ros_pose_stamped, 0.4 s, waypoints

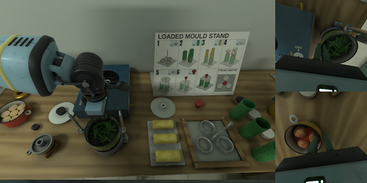R 526 -657 846, -1 -1 -100, 93 36 -1, 22. L 416 122 910, -1 1 -100, -100 -2 1, 4. Base. Head 0 50. Camera 185 0 1321, 64 0 -77, 0 -100 0
right_pose: {position: {x: 0.5261, y: -0.6572, z: 0.8461}, orientation: {x: -0.566, y: -0.824, z: 0.007, w: 0.003}}
right_gripper: {position: 0.0218}
left_pose: {position: {x: 0.4162, y: 0.1218, z: 0.9099}, orientation: {x: -0.715, y: 0.699, z: 0.007, w: 0.001}}
left_gripper: {position: 0.0041}
base: {forward: 0.0000, left: 0.0000, turn_left: 0.000}
head: {pan: 0.001, tilt: 0.875}

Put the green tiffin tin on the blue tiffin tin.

right_pose: {position: {x: 0.5260, y: -0.6568, z: 0.8462}, orientation: {x: -0.566, y: -0.824, z: 0.007, w: 0.003}}
left_pose: {position: {x: 0.4167, y: 0.1225, z: 0.8938}, orientation: {x: -0.714, y: 0.700, z: 0.008, w: 0.002}}
left_gripper: {position: 0.0002}
base: {forward: 0.0000, left: -0.0001, turn_left: 0.000}
head: {pan: 0.002, tilt: 0.874}
